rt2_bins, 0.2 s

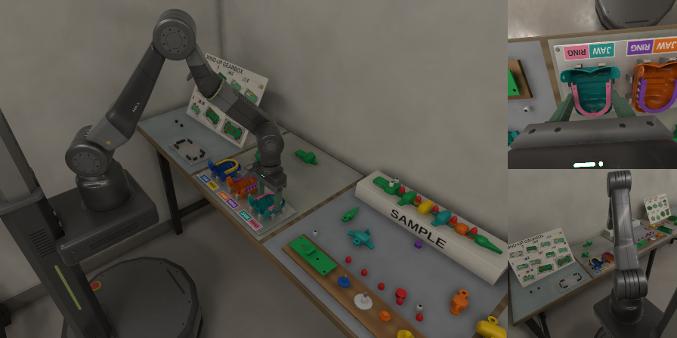R 464 -334 54, 0 0 -100, -1 100 0, 68. Base. Camera -87 -967 815, 49 63 -61, 78 -62 -1

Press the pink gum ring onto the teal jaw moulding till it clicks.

0 128 128 132 128 128 128 121 128 128 128
